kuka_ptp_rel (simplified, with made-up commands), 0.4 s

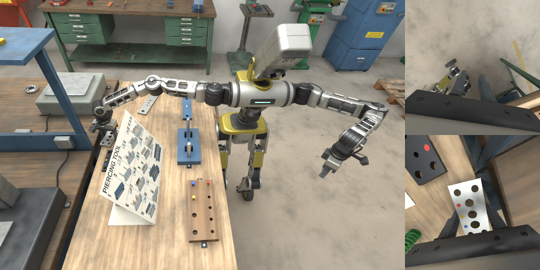R joints 90 110 -116 42 111 -72 -59, 35 -776 15, 1 0 -100, -22 -98 0, 58. L joints 101 52 -89 108 99 -97 101, 419 218 176, 0 1 -100, 70 -71 0, 29. Torso joints 418. Base. Camera 884 -380 921, -68 10 -73, 8 100 5

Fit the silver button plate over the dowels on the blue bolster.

R: PTP_REL {A1 -7.74, A2 5.52, A3 12.65, A4 9.30, A5 -4.21, A6 -3.71, A7 3.84}
R: GRIP(47.8)
L: PTP_REL {A1 -0.03, A2 0.15, A3 0.00, A4 0.06, A5 -0.02, A6 0.05, A7 -0.08}
